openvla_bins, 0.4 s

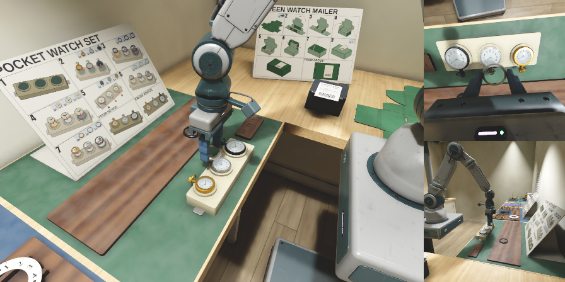R -2 18 575, -3 77 64, -47 56 -68, 50. Base. Camera 468, 2 -77 -64

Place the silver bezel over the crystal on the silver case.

145 137 129 128 128 128 105 128 128 128
